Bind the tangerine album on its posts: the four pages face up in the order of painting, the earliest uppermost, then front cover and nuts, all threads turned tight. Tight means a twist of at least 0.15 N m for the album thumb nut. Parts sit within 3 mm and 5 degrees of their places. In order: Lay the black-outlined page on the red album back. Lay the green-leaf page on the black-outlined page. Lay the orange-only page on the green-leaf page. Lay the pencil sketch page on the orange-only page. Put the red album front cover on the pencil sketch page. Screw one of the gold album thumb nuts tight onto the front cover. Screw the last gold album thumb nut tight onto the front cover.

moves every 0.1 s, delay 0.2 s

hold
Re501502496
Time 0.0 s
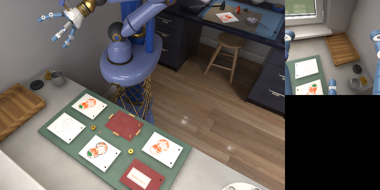C549 R406627450424541449461535585142t500418647i571541647m429541647e532607504

Re502504489
hold
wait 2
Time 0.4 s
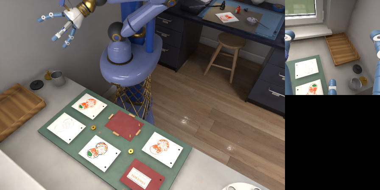C549 R406627450424540449461535585142t500418647i571541647m429541647e533608502

B500501500
B502507500
B504518500
B506530500
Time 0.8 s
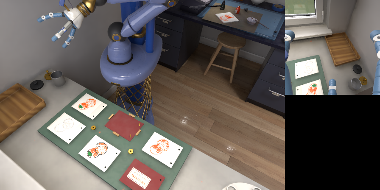C549 R406627449424541449461535585142t500418647i571541647m429541647e533608501

B508539500
B510544500
B510546500
B510544500
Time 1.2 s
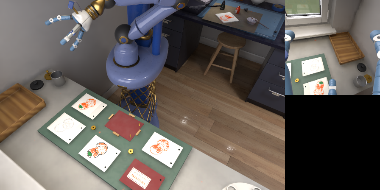C549 R421627441424541449461535585142t500418647i571541647m429541647e547608493

B509539500
B506530501
B504520500
hold
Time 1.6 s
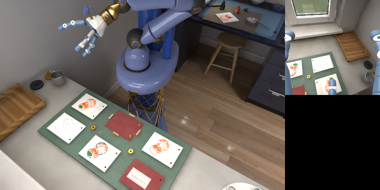C549 R435627432424541449461535585142t500418647i571541647m429541647e561608484

hold
hold
hold
hold
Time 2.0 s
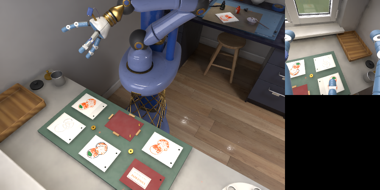C549 R437627431424541449461535585142t500418647i571541647m429541647e563608483

hold
hold
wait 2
R497501500498501499500
R492503500495504496500
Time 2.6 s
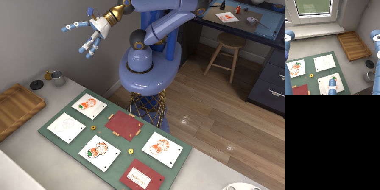C549 R437627431424541449461535585142t500418647i571541647m429541647e563608483

R486507500491507492500e488487497
R481511500487510488500e481480499
R477516500484512485500e475475500
R476522496485513484500e469471501
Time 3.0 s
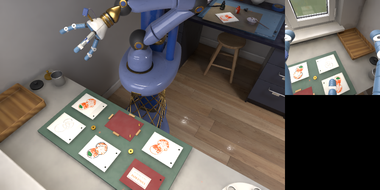C549 R433629431424542450470546584142t500418647i571541647m429541647e560605482

R478529490488511484500e463469504
R484534483492508485500e456469507
R490538475495504485500e451470508
R496541468496501486500e444472508
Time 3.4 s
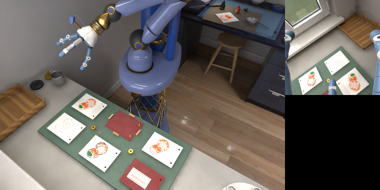C549 R422642427428552454501566575142t500418647i571541647m429541647e542590483

R502543462496499486500e438475507
R508543459495499485500e434480504
R515542456494498485500e432485501
R522539453493498486500
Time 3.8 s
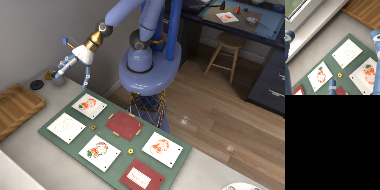C549 R422658415438562452514569571142t500418647i571541647m429541647e524581485

R528536453492498486500
R532531454491497485500
R536526455490497485500
R536520459490498486500
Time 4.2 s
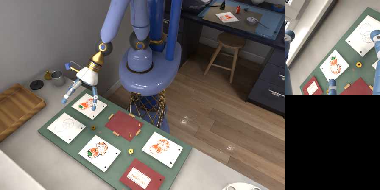C549 R434677393455569444530571564142t500418647i571541647m429541647e488578483

R535515464491499487500
R532512470492499488500
R528509476493499489500
R523505481493500491500
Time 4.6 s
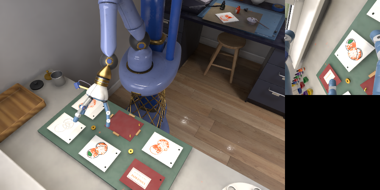C549 R448685378468569435543572555142t500418647i571541647m429541647e468584477

R517503487495500493500
R511502492497500496500
hold
hold
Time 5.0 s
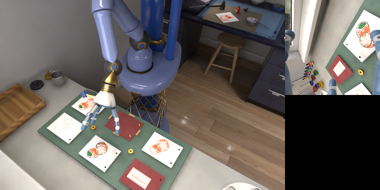C549 R456687372475567430550571550142t500418647i571541647m429541647e461588474

R500500500500500499500
R500500500
hold
R499504499503502498500
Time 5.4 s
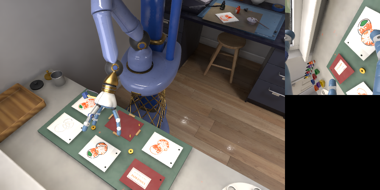C549 R457687371476567430551570550142t500418647i571541647m429541647e460588473

R499510497508504496500
R499515494512507493500e518497479
R498517493515509491500e505505477
R497520492517511489500e484517476
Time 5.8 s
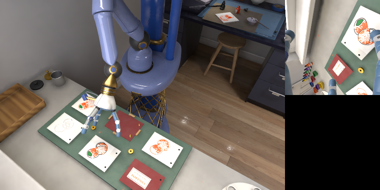C549 R456690371476573436556564552142t500418647i571541647m429541647e462588470

R497525491520513487500e466530472
R497528491523514485500
R497530491524513485500
R497531492523513485500
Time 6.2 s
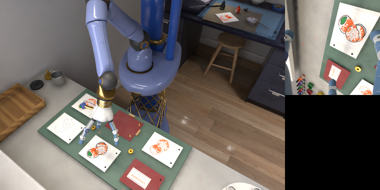C549 R455702368483593467577534555142t500418647i571541647m429541647e453599456

R497531493520512487500e481549465
R497530495516510490500e487544471
R498527497509505495500e493530481
R500520499
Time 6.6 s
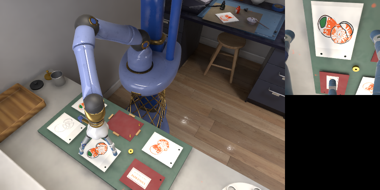C549 R455714366498600495588504547142t500418647i571541647m429541647e446615444

R500510500
hold
hold
hold
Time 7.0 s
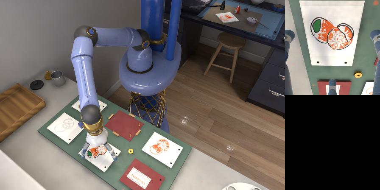C549 R455721366500600500589500545142t500418647i571541647m429541647e444623439

hold
R498509501501500500500
R497518501
R497521501501500499500
R498518501501500499500
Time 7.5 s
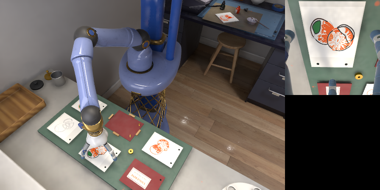C549 R454723366500600501589500545142t500418647i571541647m429541647e444624438

R499515500
R500512500
hold
R500502501
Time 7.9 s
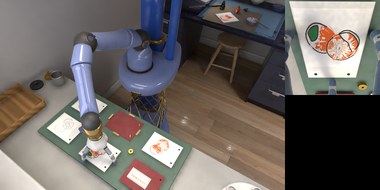C549 R454730366501600502589498545142t500418647i571541647m429541647e443629436

hold
Rt500503500i498499500m502499500
Rt500505500i496498500m504498500
Rt500505500
Rt500505500i495497500m504498500
Rt500501501i497498501m502499501
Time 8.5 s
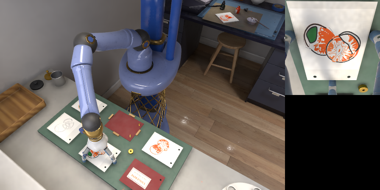C549 R454731366501600502589498545141t500422646i568540646m432539647e442630436

Rt500503502i495497502m505497502
hold
Rt500504501i495497502
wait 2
R500490501
R501479504
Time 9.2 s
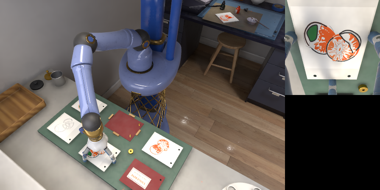C549 R454731366501600502589499545138t500423647i567539647m434538647e442630436

R507477519
R515483534
R519491545
R521497550
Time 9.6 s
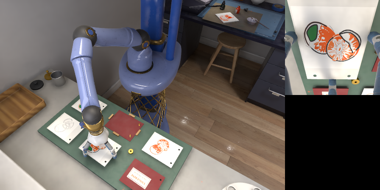C549 R456724372501600502589499545137t500423647i566539647m434538647e443624440

R521500552e502475526
R521500551e504477525
R521501549e507478522
R519504546502499499500
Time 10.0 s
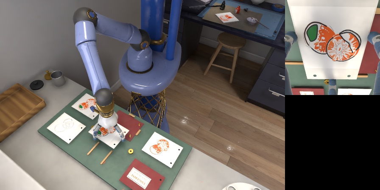C549 R465723395500600501589499545137t500423647i566539647m434538647e444608454

R515507535
R510510523i496496501
R505507511
hold
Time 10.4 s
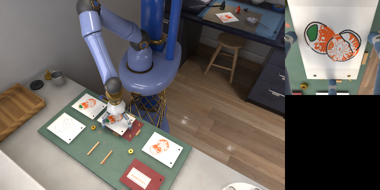C549 R471724409501600502589499546137t500423647i566539647m434538647e447603458

hold
R500500500
R502501499
R509502494499500499500
R517502489
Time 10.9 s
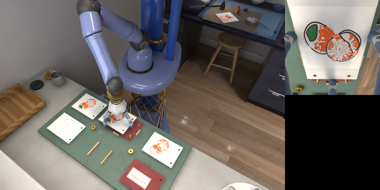C549 R472726411501600503589498546137t500423647i566538647m434538647e447603458

R520503488498500498500
R519503489
R511501493
hold
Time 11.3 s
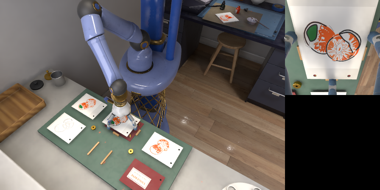C549 R479727407503600501589497546137t500423647i566538647m434538647e449604453

hold
hold
R500501501499501498500m502497501
R500501501498501498500
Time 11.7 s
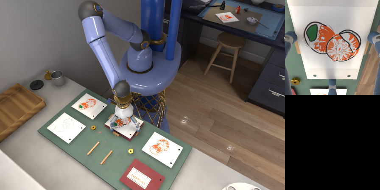C549 R481727405503600500589497546137t500423647i566538647m434538647e450604452

R500502501
R500504500499500499500
R500505500
R500504500
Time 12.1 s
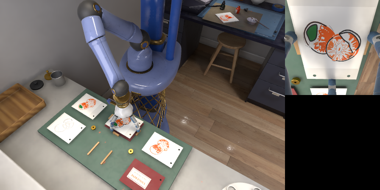C549 R481728406505600499589496545137t500423647i566538647m434537647e449604453

R500502500i497496502m503499501
hold
hold
hold
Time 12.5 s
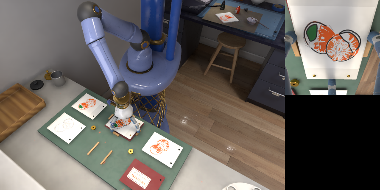C549 R481730406506600498589496545137t500423647i566538647m434537647e448605452

Rt500503501i497497501m502499500
Rt500501500i499499500m501500500
Rt500499500i501500500m499500500
Rt500499500i501501500m498501500
Rt500498500i502501500
Rt500497500i502501500m498501500
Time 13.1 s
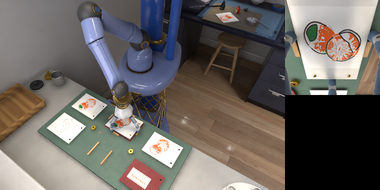C549 R481730406506600498589496545139t500422647i568538647m433538647e448605452

Rt500497500i502501500m498501500
Ri501501500m498501500
Ri501501500m498501500
Rm499501500
Ri500501500
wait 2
R499489501
R495480504501500501500
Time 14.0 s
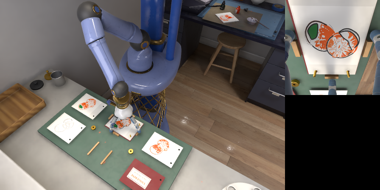C549 R481730406506600498589496545142t500418647i571541647m429541647e448605452

R480481512e494490526
R465487520501499501500e488493534
R455494526501499502500e487495536
R454498527502500502500
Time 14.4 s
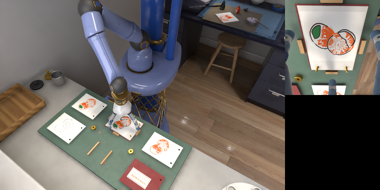C549 R477723408505600499589496545142t500418647i571541647m429541647e448602458

R452500527
R452500527501500502500
R452500528501500502500
R453500528502500502500
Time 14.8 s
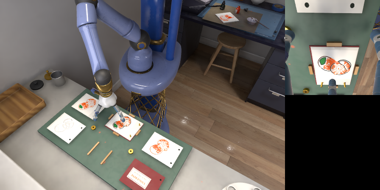C549 R458722419503600500589497545142t500418647i571541647m429541647e442600474

R454501527502500502500e492505528
R458502524e492507524
R469506518501500502500e493507515
R479509512
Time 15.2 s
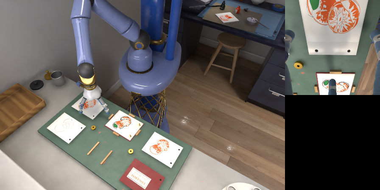C549 R438722430502600502589498546142t500418647i571541647m429541647e439601487

R490507506501500501500
hold
hold
hold
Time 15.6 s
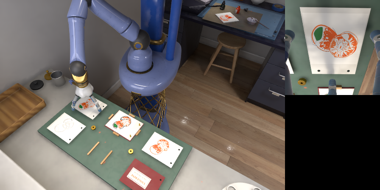C549 R428725436501600503589498546142t500418647i571541647m429541647e436604491

hold
R504506499500500499500
R508512499499501499500
R507514499499501499500
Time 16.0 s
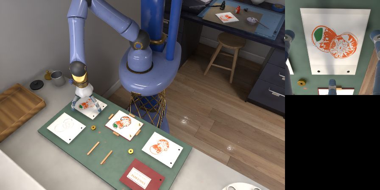C549 R429725436500600503589498546142t500418647i571541647m429541647e436604491

R503512500
R501507500
hold
R500500500
